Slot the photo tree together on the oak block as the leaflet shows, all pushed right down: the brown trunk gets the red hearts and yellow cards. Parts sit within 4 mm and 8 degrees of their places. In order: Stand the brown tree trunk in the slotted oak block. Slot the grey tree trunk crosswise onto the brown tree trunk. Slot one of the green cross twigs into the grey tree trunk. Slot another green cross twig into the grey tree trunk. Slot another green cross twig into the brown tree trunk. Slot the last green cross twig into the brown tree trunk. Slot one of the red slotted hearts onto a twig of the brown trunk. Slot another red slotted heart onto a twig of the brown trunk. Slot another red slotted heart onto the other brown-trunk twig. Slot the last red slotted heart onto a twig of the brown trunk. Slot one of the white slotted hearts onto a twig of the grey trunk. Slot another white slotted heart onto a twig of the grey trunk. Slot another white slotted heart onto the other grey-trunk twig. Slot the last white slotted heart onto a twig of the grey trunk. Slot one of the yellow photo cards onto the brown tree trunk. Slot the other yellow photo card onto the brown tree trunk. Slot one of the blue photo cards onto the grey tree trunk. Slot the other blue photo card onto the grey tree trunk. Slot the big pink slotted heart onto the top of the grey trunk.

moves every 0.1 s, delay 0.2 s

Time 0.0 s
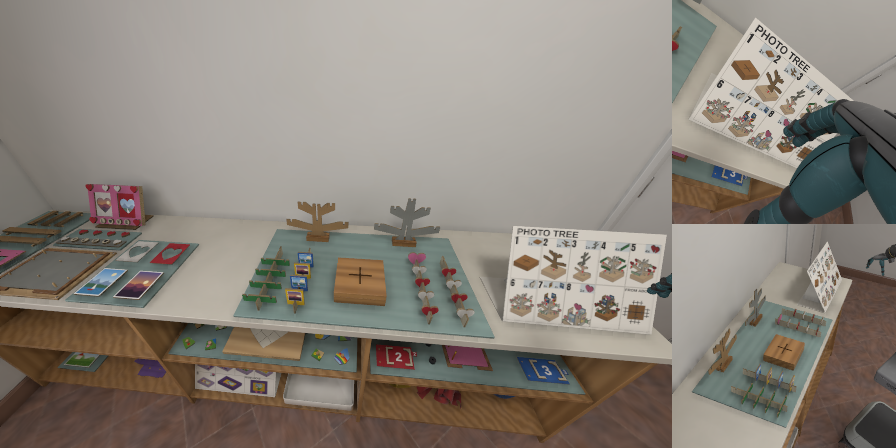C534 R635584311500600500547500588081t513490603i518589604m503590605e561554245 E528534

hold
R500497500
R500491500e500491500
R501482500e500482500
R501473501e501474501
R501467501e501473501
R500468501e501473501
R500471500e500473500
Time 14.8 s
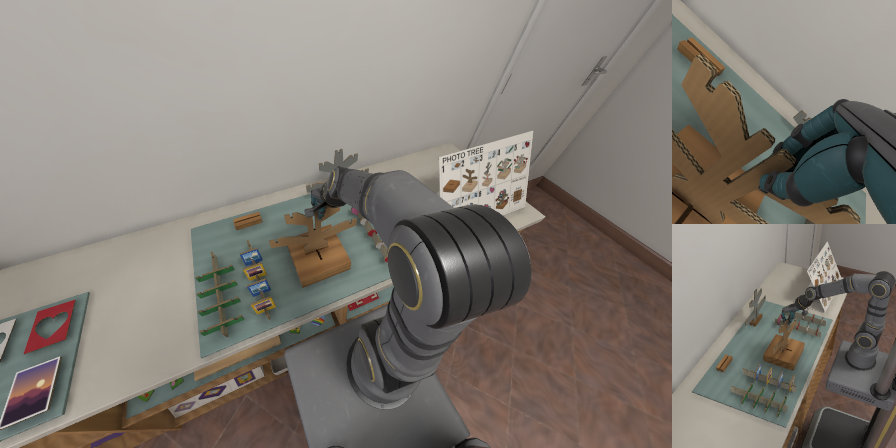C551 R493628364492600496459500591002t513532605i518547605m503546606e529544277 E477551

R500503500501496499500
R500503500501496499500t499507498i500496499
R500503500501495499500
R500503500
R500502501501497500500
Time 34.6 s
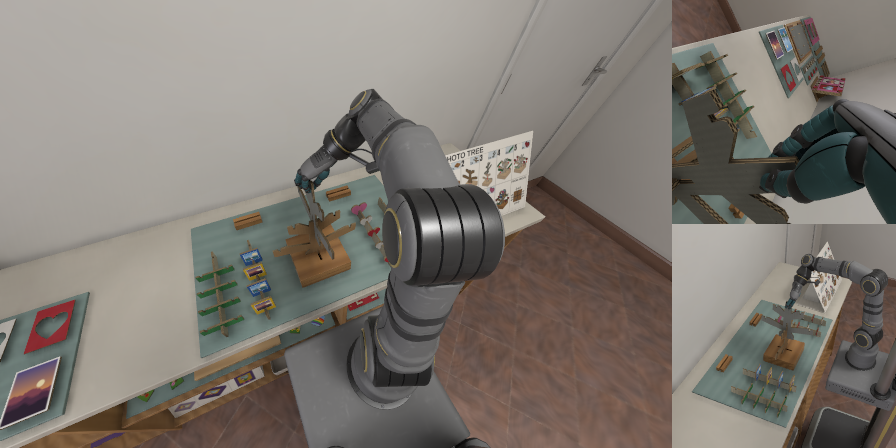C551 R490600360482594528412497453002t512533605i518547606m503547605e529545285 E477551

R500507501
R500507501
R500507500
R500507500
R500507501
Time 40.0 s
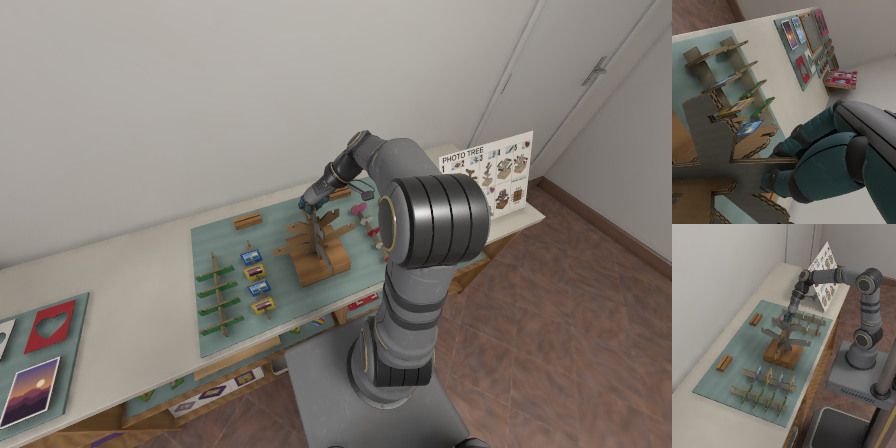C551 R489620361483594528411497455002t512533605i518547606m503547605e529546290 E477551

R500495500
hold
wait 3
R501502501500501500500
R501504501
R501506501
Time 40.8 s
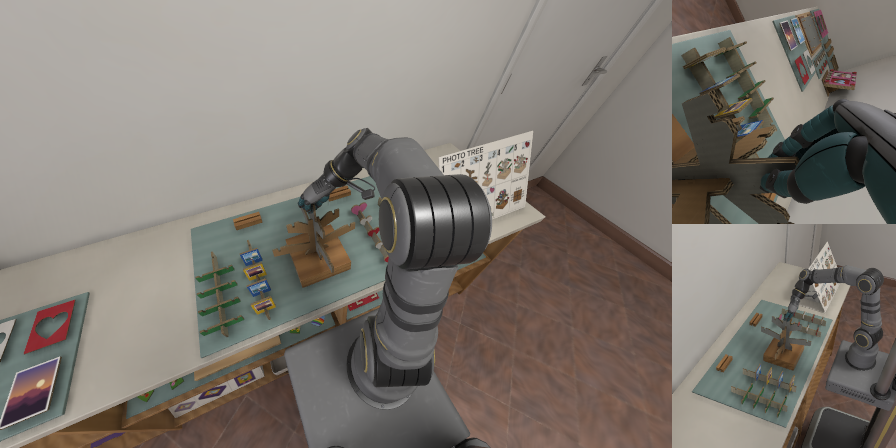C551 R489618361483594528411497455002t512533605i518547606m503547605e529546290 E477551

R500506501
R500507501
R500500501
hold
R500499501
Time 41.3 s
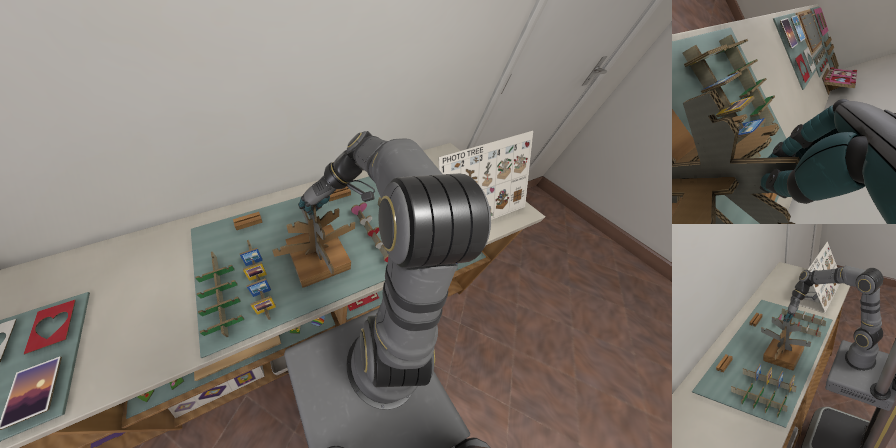C551 R489620361483594529411497455001t512533605i518547606m503547605e529546290 E477551

hold
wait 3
R500497500
R500495500
hold
hold
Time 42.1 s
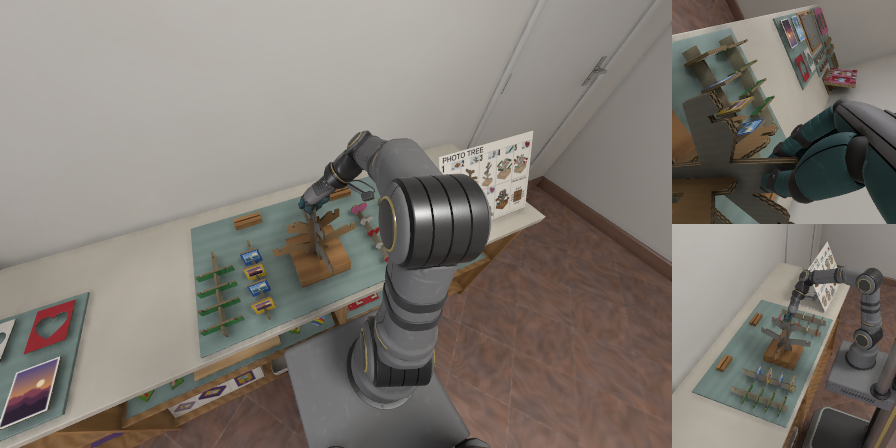C551 R489619361483594528411497455002t512533605i518547606m503547605e529546290 E477551

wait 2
R500500501500500499500
R500500500501501499500
hold
R500500500
hold
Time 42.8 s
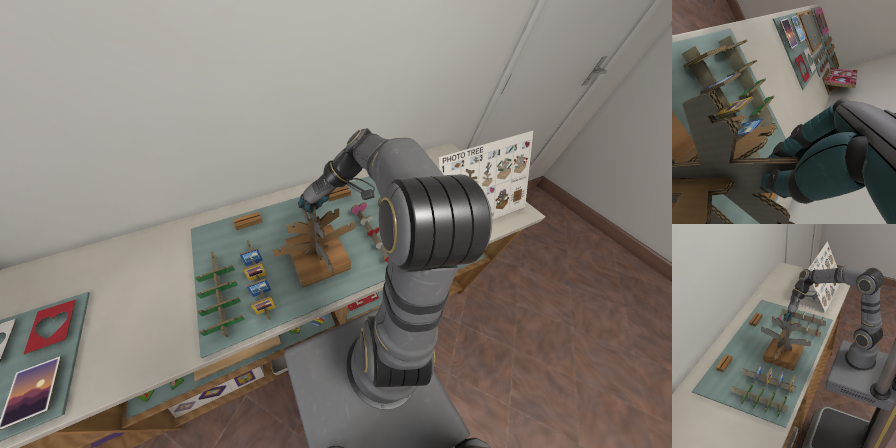C551 R489619361484594529410498456002t512533605i518547606m503547605e529546289 E477551

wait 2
R500501501500500499500
R500503501
R500505501
R501507501
R501507500
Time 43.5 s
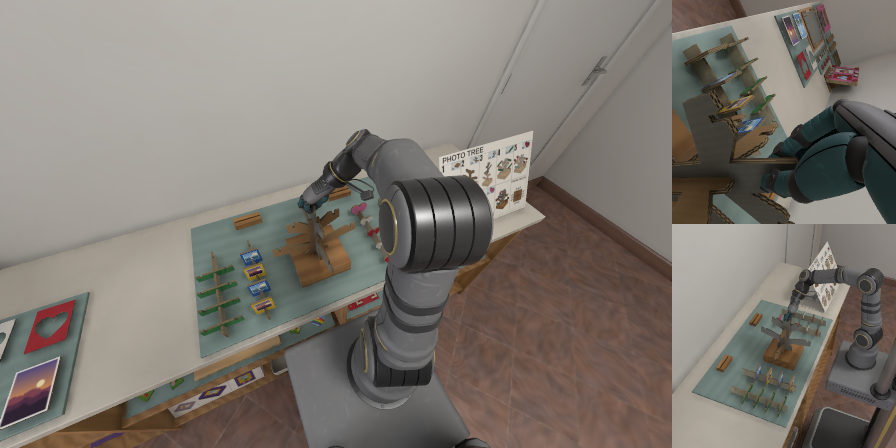C551 R489619361485594529410499456002t512533605i518547606m503547605e528546289 E477551

R501507500
R500506500
R500506501
R500505501
R500505501
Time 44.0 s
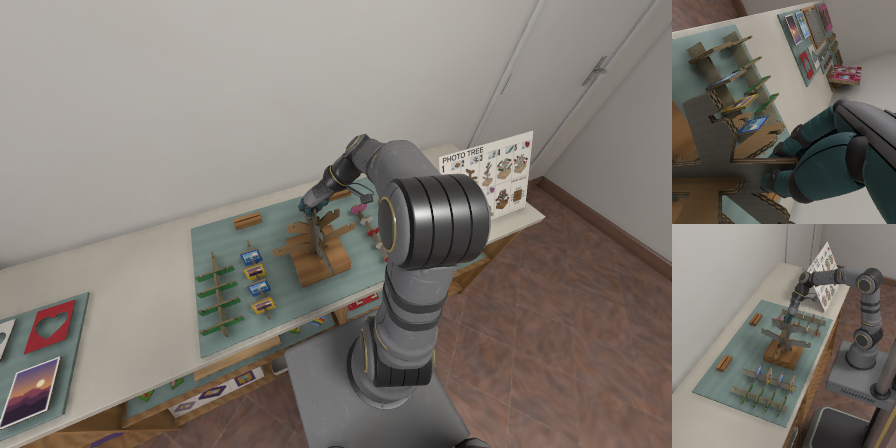C551 R489622361485594529410499456002t512533605i518547606m503547605e528546290 E477551

R500505500
R500505500
R500504500
hold
hold
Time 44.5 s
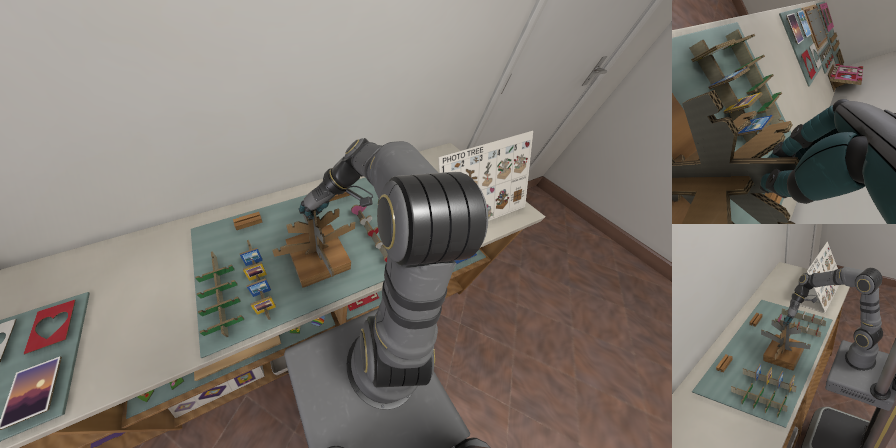C551 R489625361485594529410499456002t512533605i518547606m503547605e528547291 E477551

hold
R500500501
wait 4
Rt500507498i500496499m500498500
Rt500502500i500499500m500499500
Rt500499500i500501500m500501500
Rt500499500i500501500
Rt500498500i500502500m500502500
Rt500498500i500503500m500503500
Rt500493499i500506499m500506499
Rt501493499
Rt501495499
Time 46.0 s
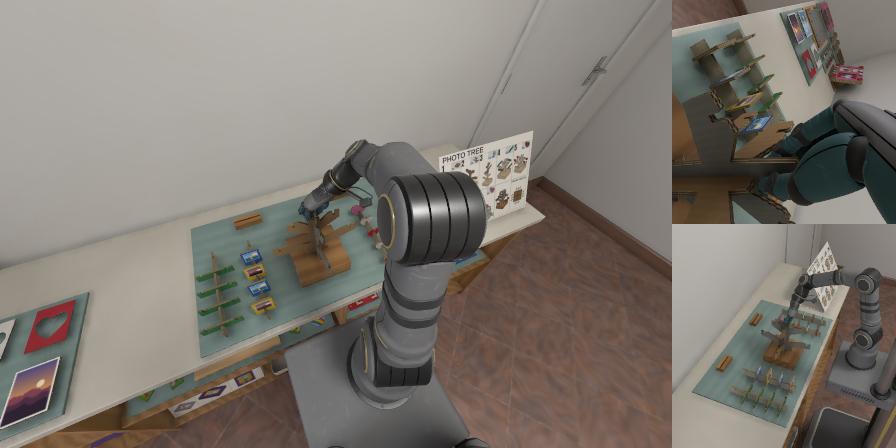C551 R489625361485594529410499456009t512529605i518551606m503551605e528547291 E477551

Ri500501500m500501500
hold
hold
R501492501
R500482501
R499468501
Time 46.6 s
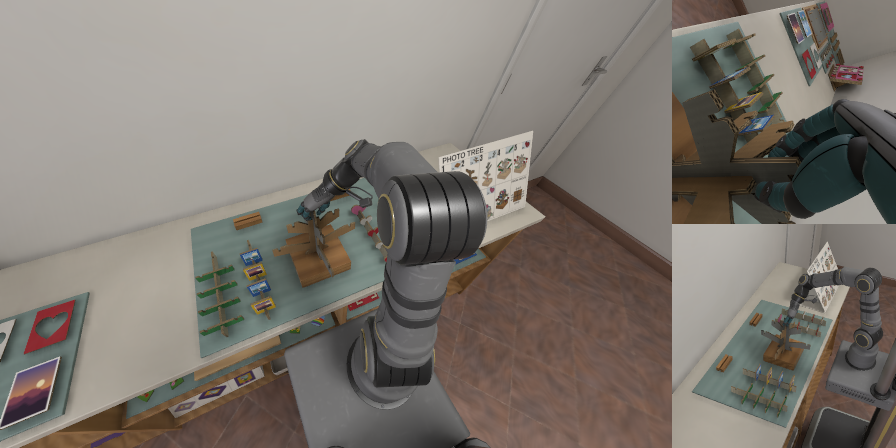C551 R489624361485594529410499456017t513524604i518554605m503554605e528547291 E477551

R494459500500501500500
R480457501500504500500
R464459502500507500500
R450464503500510500500
R443468503499512500500
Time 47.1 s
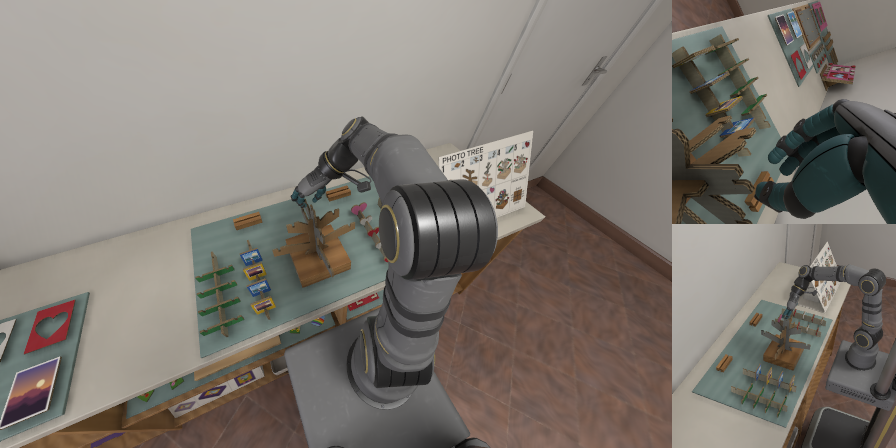C551 R482607361487594530408500461017t513524604i518554605m503554605e528546286 E477551

R440471503500514500500
R439472503500515500500
R439474503500517501500
R440477502500520501500
R446484501500522501500
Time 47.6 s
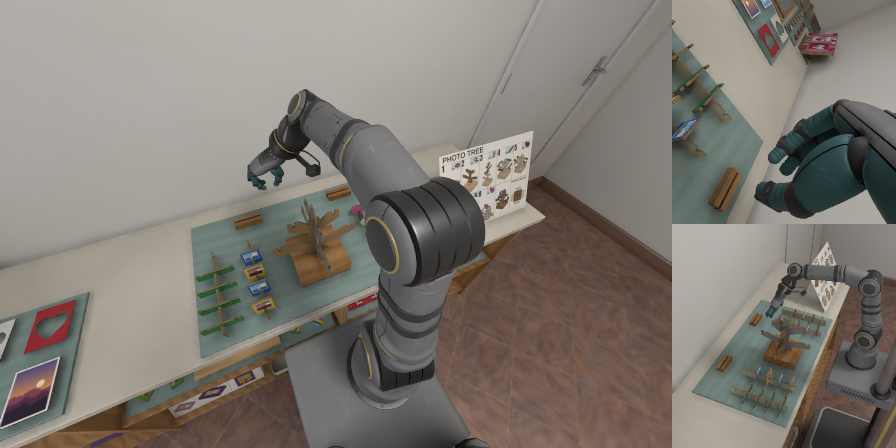C551 R459596362494595532402501479017t513524604i518554605m503554605e524546287 E477551

R453489501500523501500
R462496501500523500500
R468500500500523500500
R472504499500523500500
R474506497500523501500
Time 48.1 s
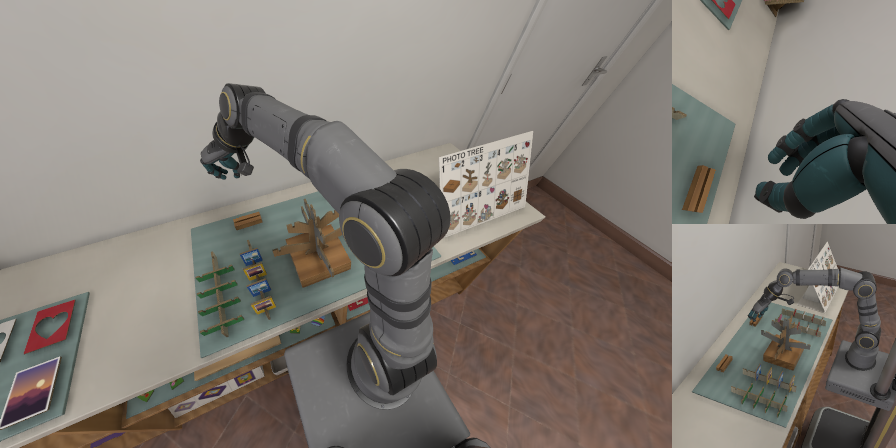C551 R438592362505595532401501515017t513524604i518554605m503554605e518548291 E477551

R475508495500523501500
R475511492500523501500
R475514487500523501500
R476518482500523501500
R477521478500523500500
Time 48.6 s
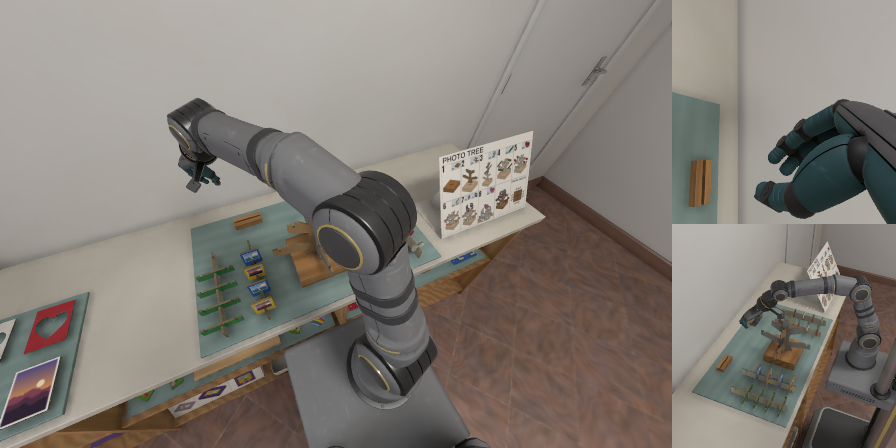C551 R429596359514595528410500544017t513524604i518554605m503554605e511550291 E477551

R478525474500523500500
R477528469500523500500
R477532465500523501500
R478535460500523501500
R479538457500523501500
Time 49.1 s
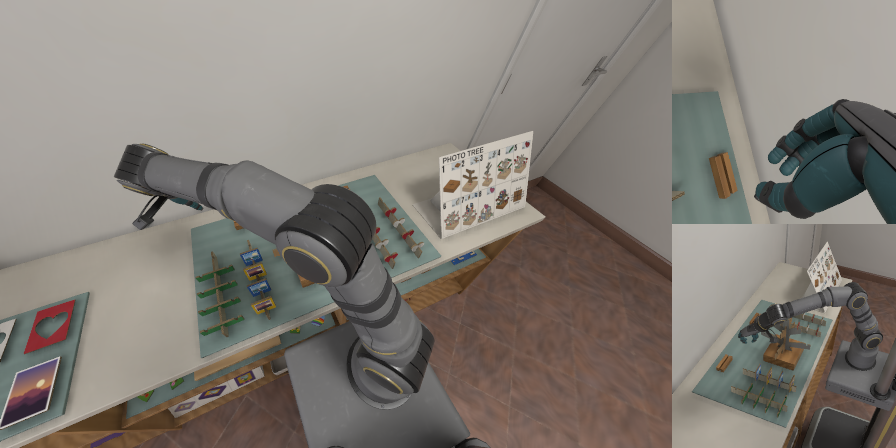C551 R419607347523595522429500571017t513524604i518554605m503554605e501553289 E477551

R481537457500521500500
R482535460500519500500
R487527469499515500500
R491520478499511501500
R496510489
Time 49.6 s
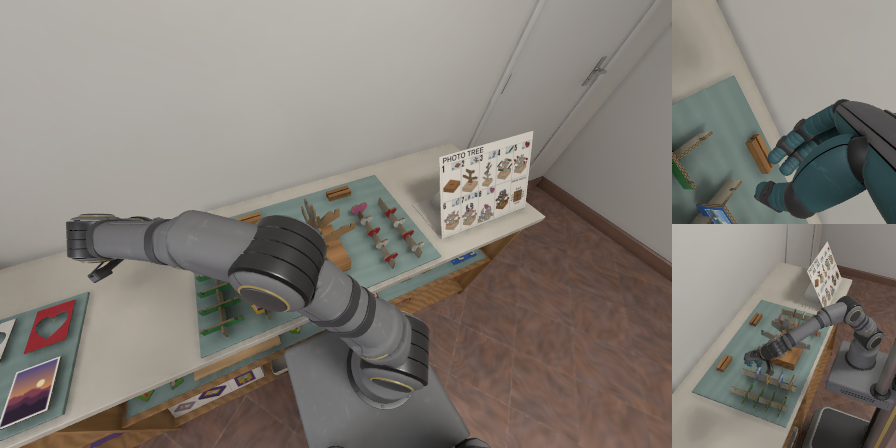C551 R411622329528595515454500589017t513524604i518554605m503554605e488561284 E477551

R499504495500503500500
hold
hold
hold
hold
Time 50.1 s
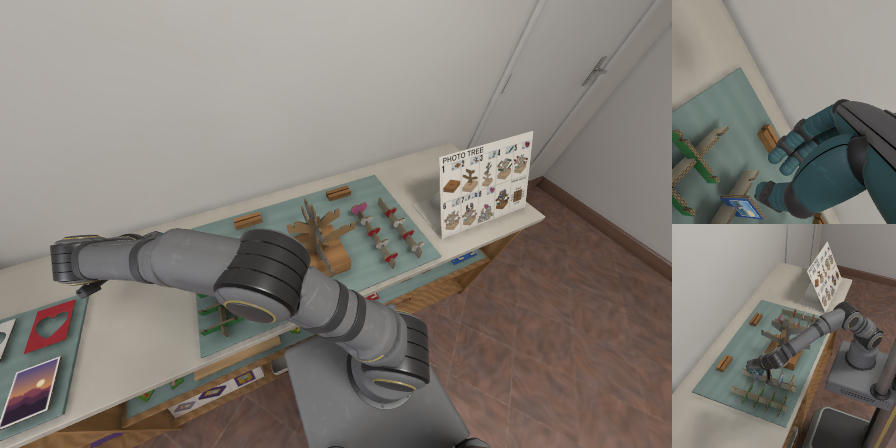C551 R410625326529595513459500591017t513524604i518554605m503554605e485563283 E477551

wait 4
R501501501
R501505501e501505500
R501512501e501512500
R501519501e501520500
R501526501e500524500
R501530501e499526500
R501529501e499526500
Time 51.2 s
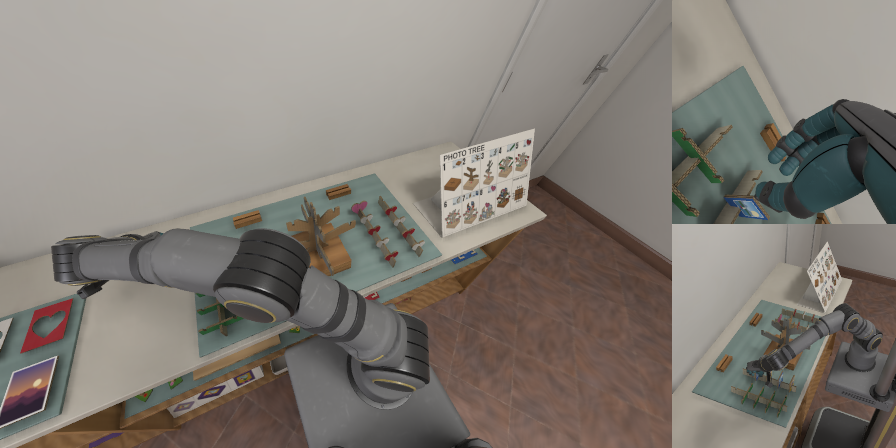C551 R406627324529595513460500591017t513524604i518554605m503554605e481566280 E477551

R501527500e500526500
R501525500e500526500
R501525501e500526500
R501524501e500526500
R500525501e500526500
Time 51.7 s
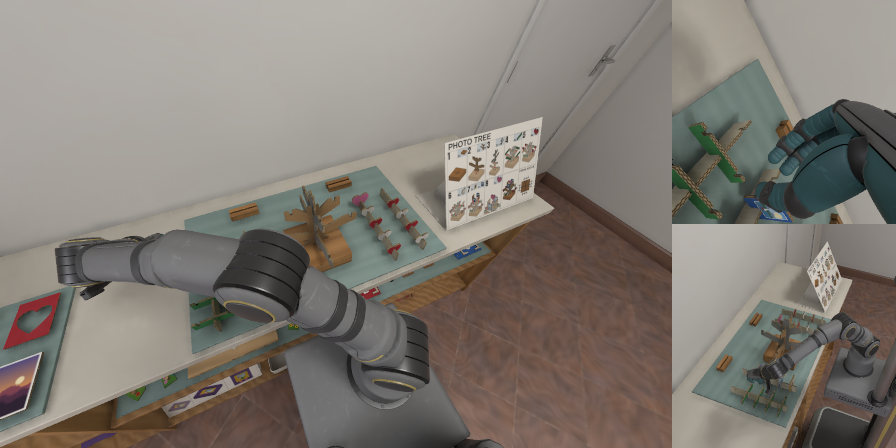C551 R405630327529595513459500591017t513524604i518554605m503554605e480568283 E477551

R500525500e500526500
R500525501e500526500
R501525501e500525500
R501524501e501524500
R501524500e501524500
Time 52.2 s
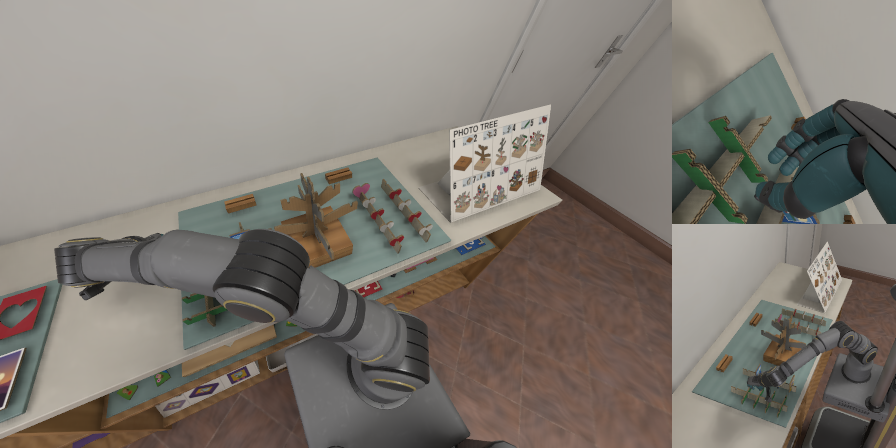C551 R406631327529595513460500591017t513524604i518554605m503554605e480568283 E477551

R501524500e500525500
R501524501e500526499
R501522501e501525499
R500517501e502524500
R501510500e501516500
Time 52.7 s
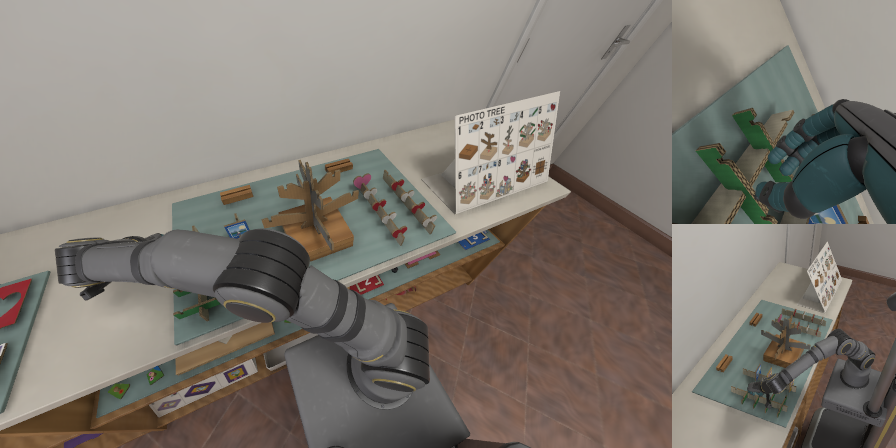C551 R402629326529595513459500591017t513524604i518554605m503554605e477567282 E477551

hold
hold
R501500501
hold
hold
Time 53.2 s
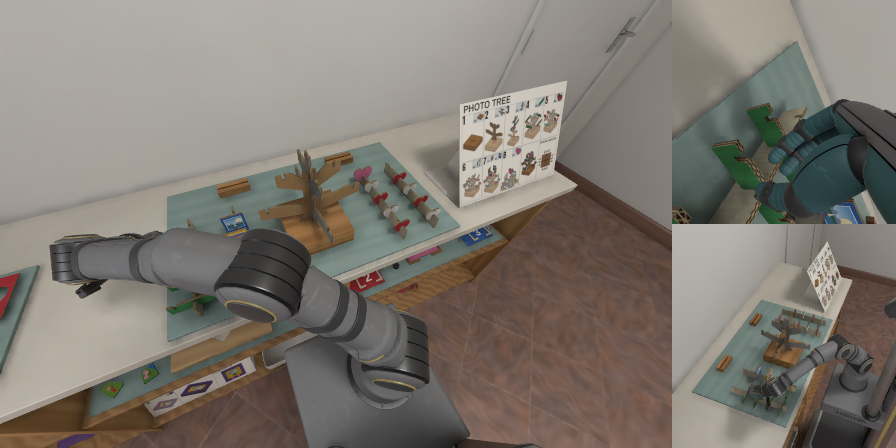C551 R405626326529595512460500592017t513524604i518554605m503554605e480564281 E477551

R500506502500500501500
R500512503
R500517504
R500517503
R500512501
hold
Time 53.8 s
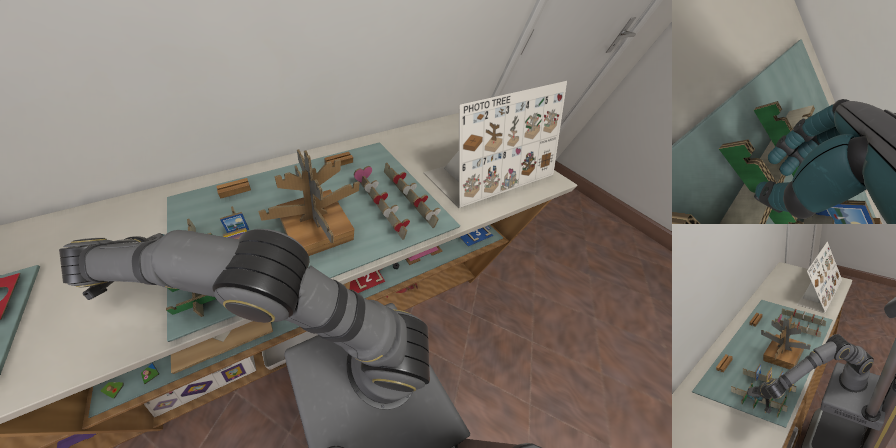C551 R405631327528595512460500592017t513524604i518554605m503554605e479565282 E477551

R501501500
Rt500503500i500498500m500498500
Rt500505500i500495500m500496500
Rm500496500
Rt500504500i500495500m500496500
Rt500504500i500495500m500496500
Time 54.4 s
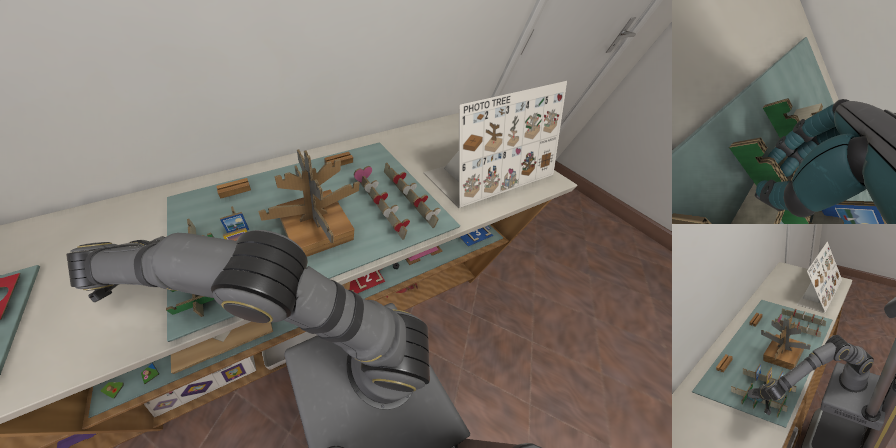C551 R405633327528595512460500592010t513528604i518550605m503551605e479566282 E477551

Rt500504500i500495500m500496500
Rt500504500i500495500m500495500
Rt500499500i500499500m500495500
Rt500503499i500497499m501500500
Rt501508497i499495498m501500499
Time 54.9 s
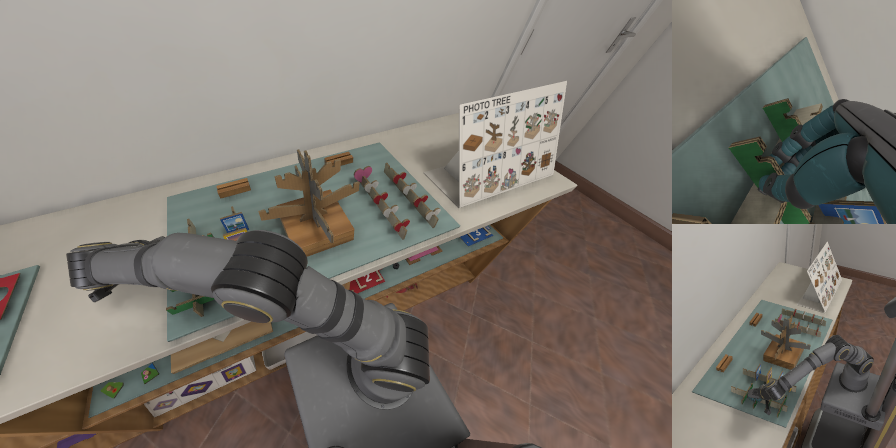C551 R405633327528595512460500592003t513530605i518546606m503546606e479566282 E477551

Rt501510497
Rm500498499
Ri500495498
Rt500507498
hold
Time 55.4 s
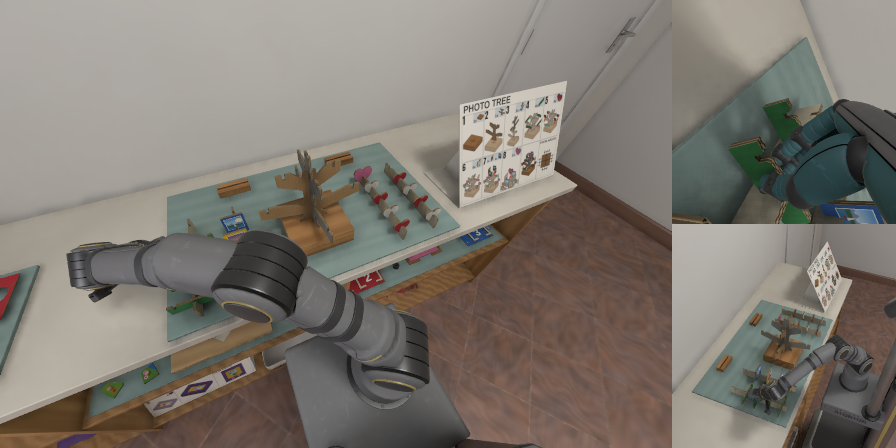C551 R405633327528595512460500592002t513531604i518546606m504547605e479566282 E477551

hold
R500492501
R500484501
R501472502
R503466504
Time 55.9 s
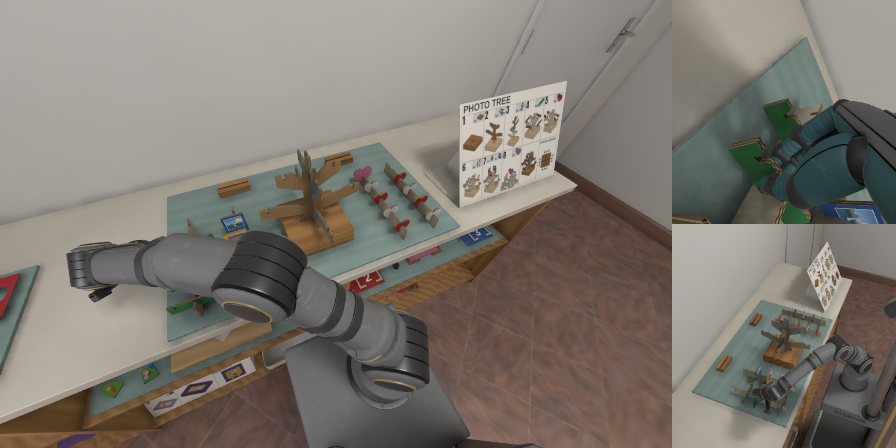C551 R405632327528595512460500592002t513531604i518545605m503546605e479565282 E477551

R508463511
R513465521
R521468535
R527471545
R532474551
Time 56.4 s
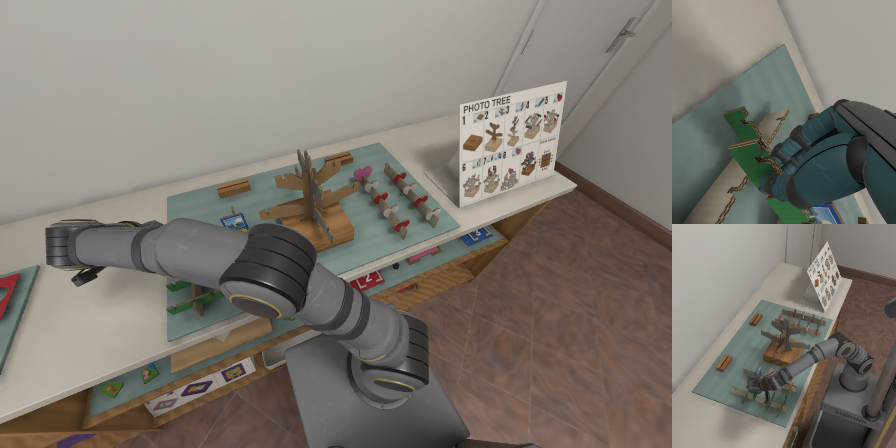C551 R407618331528595512460500592002t513531604i518545605m503546605e484562283 E477551

R534475552
R537476550
R539477548
R543479546t502508498
R546480544
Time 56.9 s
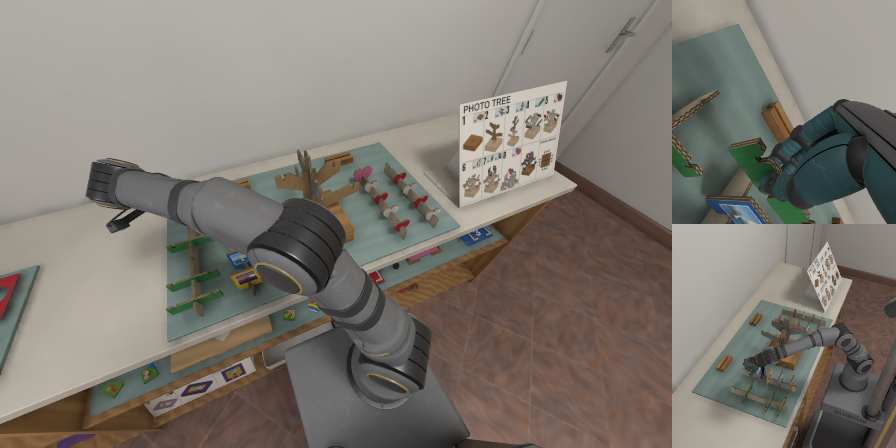C551 R421607352528595512460500592002t513531604i518545605m503546605e492557288 E477551

R549482542
R551483540
R552484539500501500500
R553486538
R554491536
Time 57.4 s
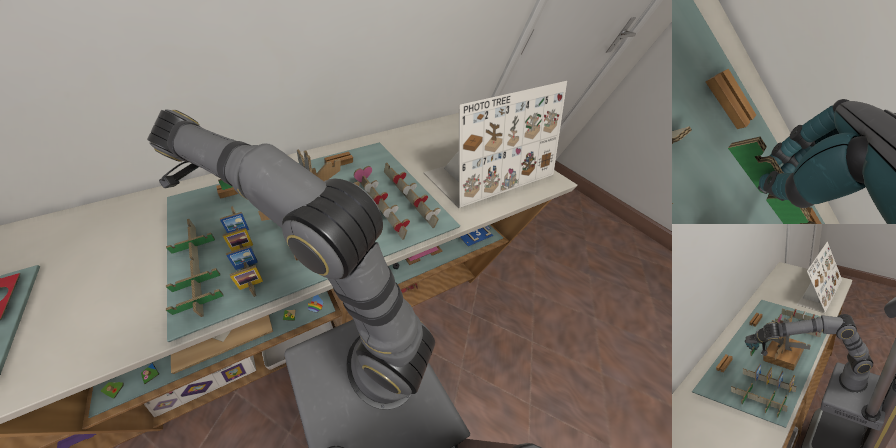C551 R441599369528595512460500592002t513531605i518546606m503546605e502553290 E477551

R555497532
R550506526
R541513520
R526518512
R513519507
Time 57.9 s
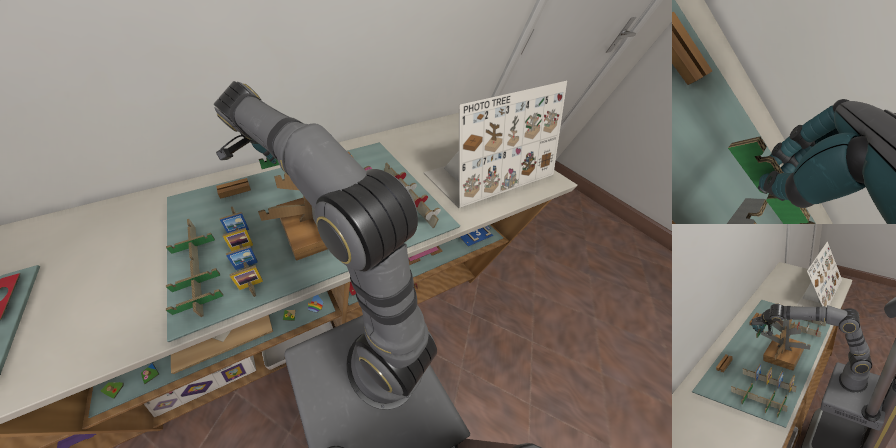C551 R463597383528595512461500592002t513531605i518546606m503546605e509551291 E477551

R504514502
R501507501
hold
hold
hold
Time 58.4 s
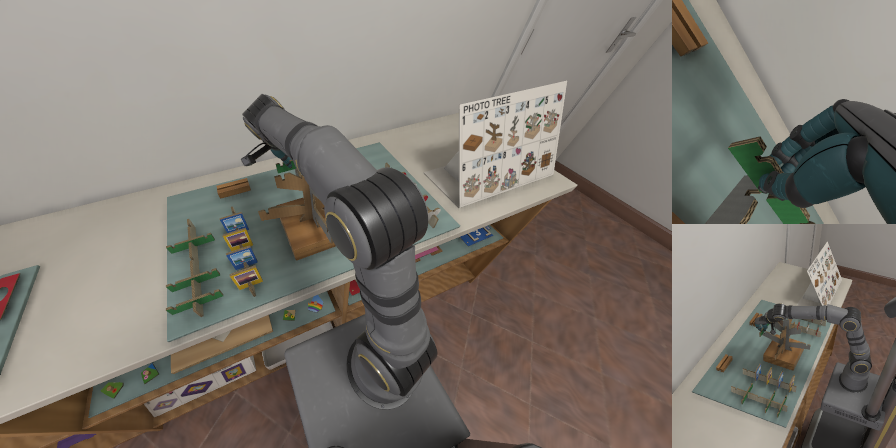C551 R468603385528595512461500592002t513531605i518546606m503546605e510551291 E477551

R501501499503500501500
R501502498505500502500
R501504497
R500505498m500497498
R500507500
R500507501
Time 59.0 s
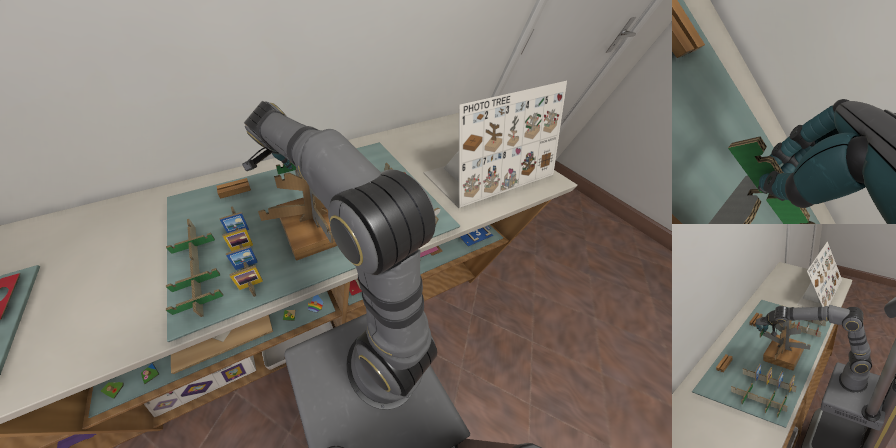C551 R468604385526595516461495592002t513531605i518546606m503546605e511550289 E477551

R501507501
R501507500
R501507500
R500507500
R500507501
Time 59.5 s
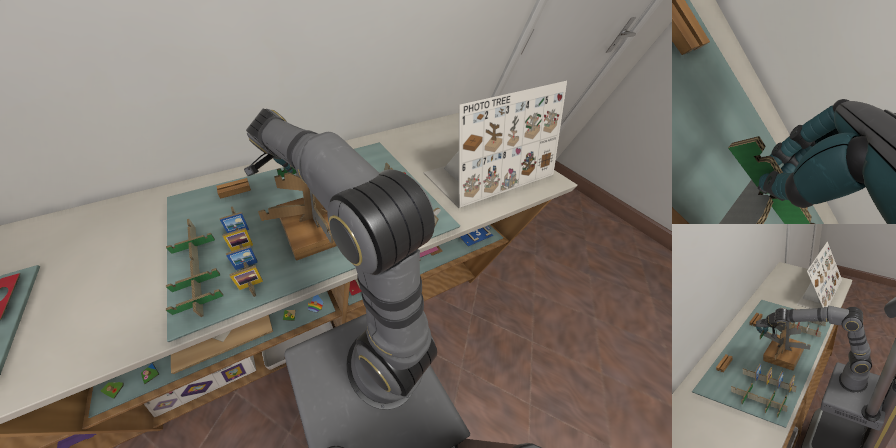C551 R468608385526595516461495592002t513531605i518546606m503546605e511550289 E477551

R500507501
R501507500
R501507500
R501505500
hold
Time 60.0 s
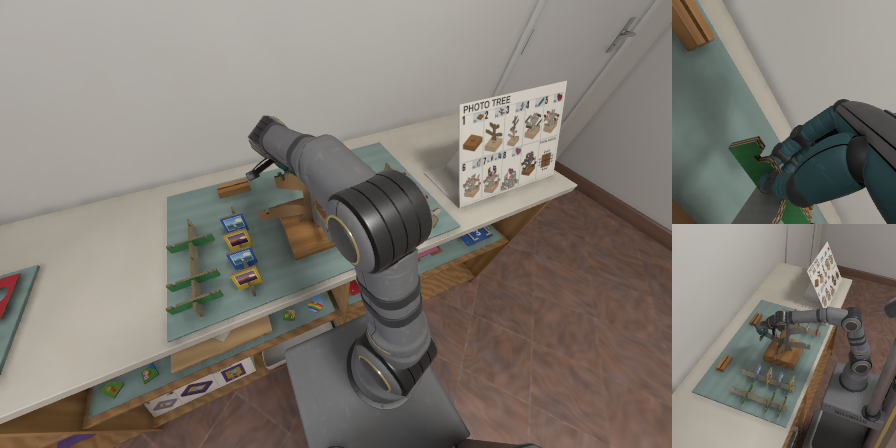C551 R468610385527595516461495592002t513531605i518546606m503546605e510550290 E477551

hold
hold
Rt500505498i499497499m500498499
Rt500502500i500499500m500499500
Rt500499500i500501500m500501500
Rt500499500i500501500m500502500
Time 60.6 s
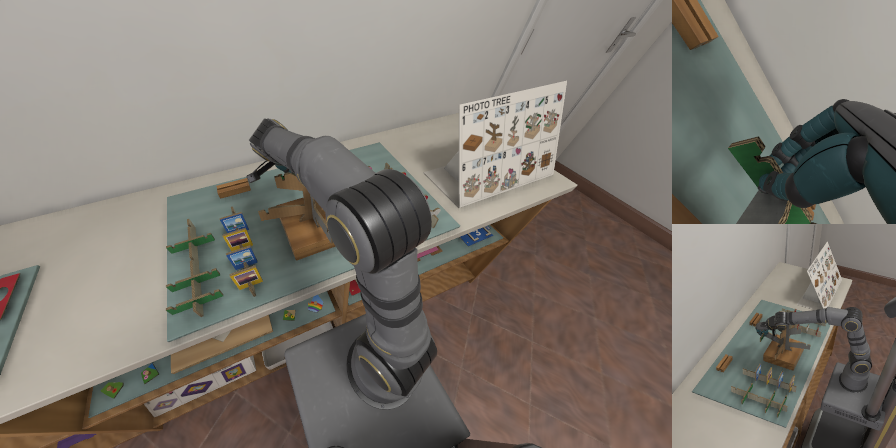C551 R468611385526595516461495592003t513531605i518546606m503546605e510550290 E477551

Rt500498500i500502500m500502500
Rt500498500i500503500m500503500
Rt500494500i500507500m500506500
Rt500495499
hold
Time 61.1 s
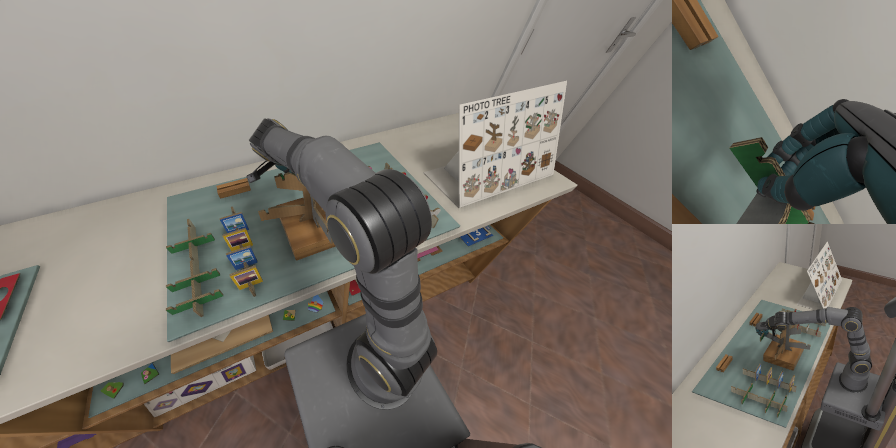C551 R468611385526595516461495592010t513528605i518550606m503550605e510550290 E477551

Rt500499500
hold
hold
hold
hold
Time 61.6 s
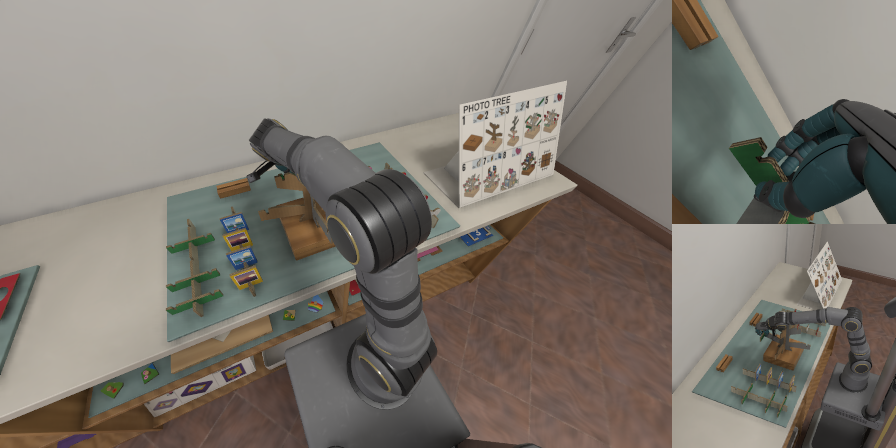C551 R468611385526595516461495592017t513524605i518554606m503554605e510550290 E477551

hold
R501492501
R500483500
R496474496
R490472490500500499500
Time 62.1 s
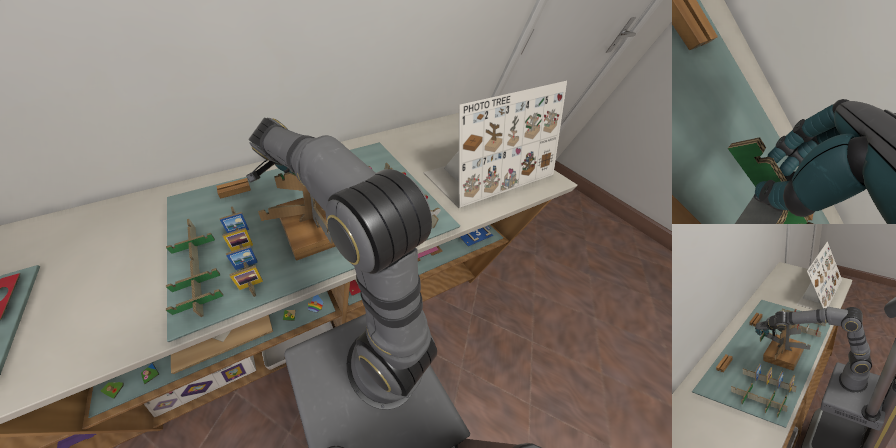C551 R468608384526595516461495592017t513524605i518554606m503554605e511550289 E477551

R478481480500500498500
R466495470500500496500
R458507460500500495500
R455513454500500495500
R455515450500500496500
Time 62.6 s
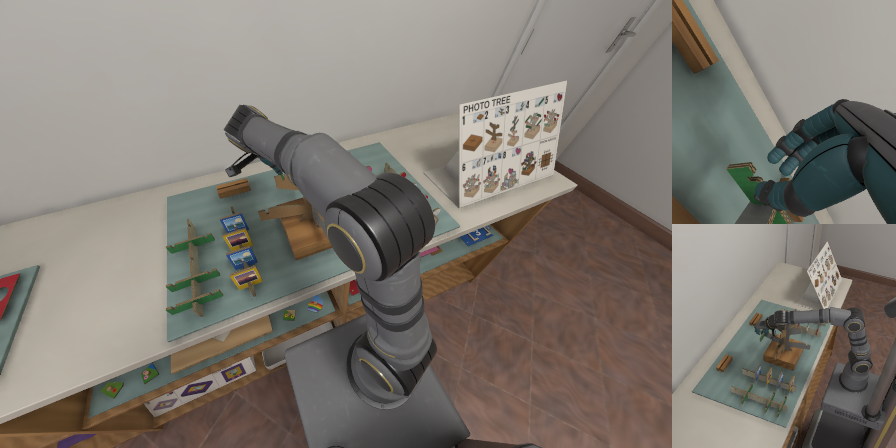C551 R456604373531594516461497592017t513524605i518554606m503554605e509550287 E477551

R457516448500500496500
R458516446500500496500
R460516445
R460516445500500497500
R460516445
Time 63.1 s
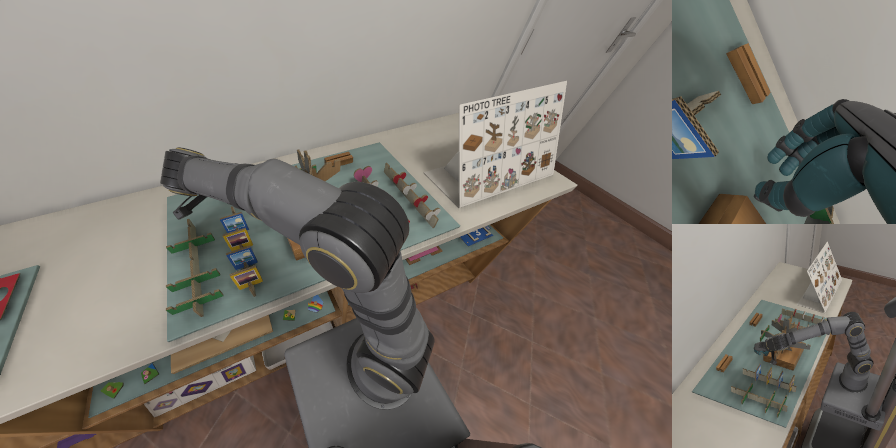C551 R438610351536592517461499592017t513524605i518554606m503554605e503551284 E477551

R460516446500500498500
R461516446500500498500
R462516445
R462516446
R466518450
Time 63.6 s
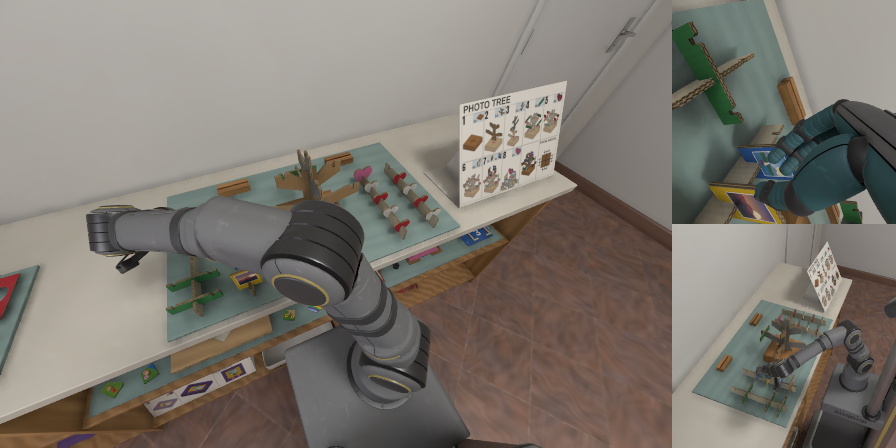C551 R421617327539591517461499592017t513524605i518554606m503554605e492556282 E477551

R471520458
R481521472
R490520485
R497514495
hold
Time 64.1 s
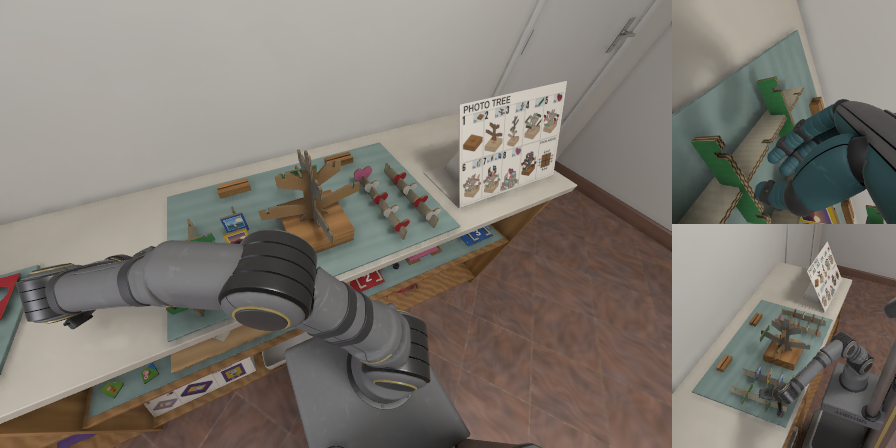C551 R411626313539591517461499592017t513524605i518554606m503554605e482562278 E477551

hold
hold
hold
R500505502
R500511503
R500516503
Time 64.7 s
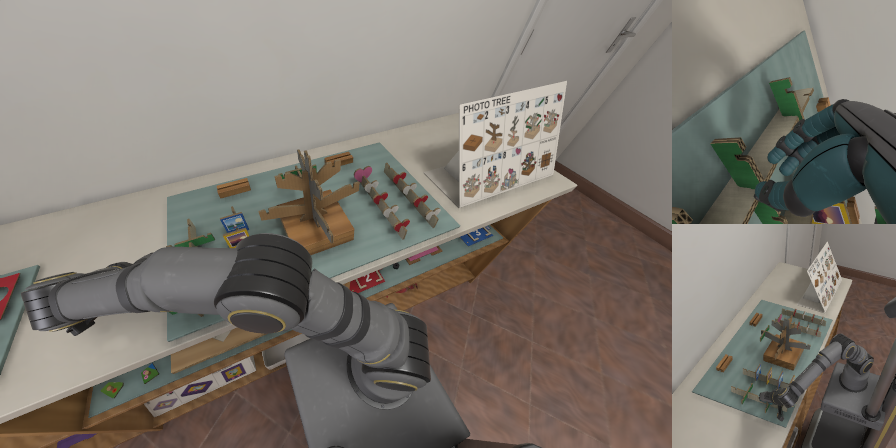C551 R411628313538591517461499592017t513524605i518554606m503554605e481563278 E477551

R500515502
R501511501
R501505501
hold
Rt500504500i500495500m500498501
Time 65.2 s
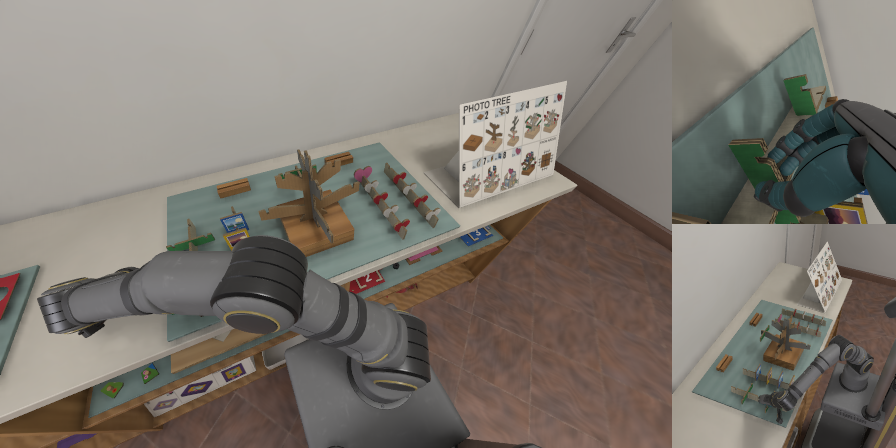C551 R411633314539591517461500592017t513524605i518554606m503554605e480564279 E477551

Rt500506500i500493500m500496501
Ri500493499m500495500
Rt500506499i500492499m500494499
Rt500506500i500493500m500494500
Rt500501500i500497500m500495500
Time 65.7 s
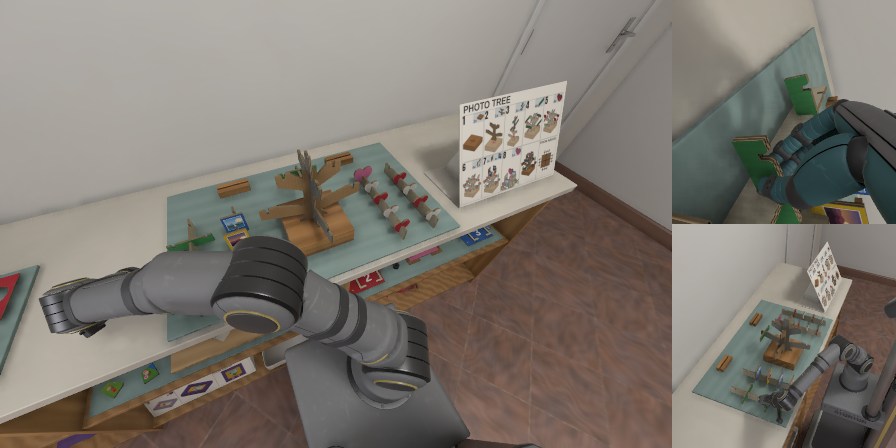C551 R411633314539591517461499592006t513530605i518547605m503549605e480564279 E477551

Ri499500499m500495500
Rt500505498i499496498m500499499
Rt501511497i499494498m500499499
hold
hold
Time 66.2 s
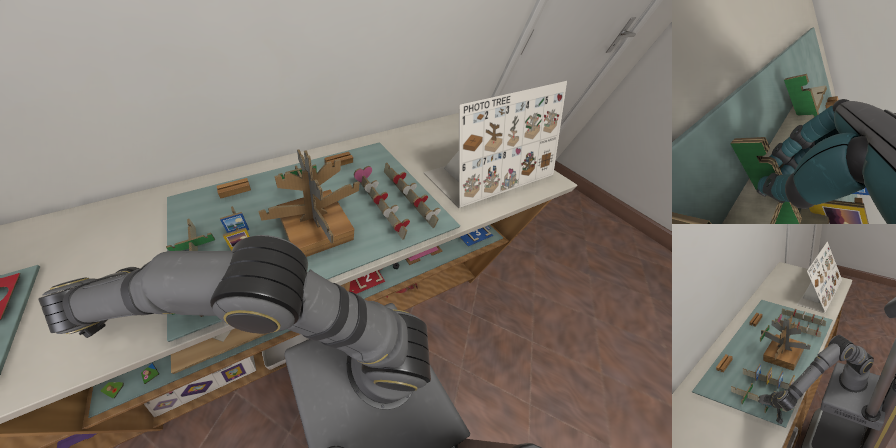C551 R411633314539591517461499592003t513530605i518545606m503546606e480564279 E477551

Rt500508497i500493498m501498499
hold
hold
R500491501
R500481501
